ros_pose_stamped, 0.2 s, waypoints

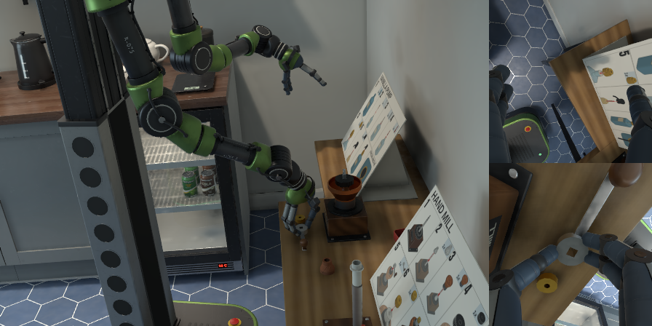R 443 -27 28, -2 -3 -100, -70 -71 4, 25, tips 0 -21 144, 12 21 146, -12 21 147. L 394 571 228, 38 18 -91, 88 -37 30, 126, tips 0 75 145, 12 -74 147, -12 -74 147. Base. Camera 670 -1432 974, -23 86 -45, 97 20 -10
right_pose: {position: {x: 0.4433, y: -0.0271, z: 0.0280}, orientation: {x: 0.925, y: -0.380, z: -0.005, w: 0.017}}
right_gripper: {position: 0.0251}
right_thumb: {thumb_x: 0.0000, thumb_y: -0.0214, thumb_z: 0.1440}
right_index: {index_x: 0.0115, index_y: 0.0207, index_z: 0.1463}
right_middle: {middle_x: -0.0115, middle_y: 0.0209, middle_z: 0.1465}
left_pose: {position: {x: 0.3938, y: 0.5707, z: 0.2275}, orientation: {x: 0.799, y: 0.561, z: 0.215, w: 0.036}}
left_gripper: {position: 0.1261}
left_thumb: {thumb_x: 0.0000, thumb_y: 0.0752, thumb_z: 0.1454}
left_index: {index_x: 0.0115, index_y: -0.0741, index_z: 0.1465}
left_middle: {middle_x: -0.0115, middle_y: -0.0741, middle_z: 0.1465}
base: {forward: 0.0000, left: 0.0000, turn_left: 0.000}

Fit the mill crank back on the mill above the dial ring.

right_pose: {position: {x: 0.4489, y: -0.0252, z: 0.0845}, orientation: {x: 0.923, y: -0.384, z: -0.007, w: 0.022}}
right_gripper: {position: 0.0101}
right_thumb: {thumb_x: 0.0000, thumb_y: 0.0075, thumb_z: 0.1302}
right_index: {index_x: 0.0115, index_y: -0.0022, index_z: 0.1375}
right_middle: {middle_x: -0.0115, middle_y: -0.0032, middle_z: 0.1366}
left_pose: {position: {x: 0.3934, y: 0.5705, z: 0.2277}, orientation: {x: 0.799, y: 0.561, z: 0.215, w: 0.036}}
base: {forward: 0.0001, left: 0.0000, turn_left: 0.000}
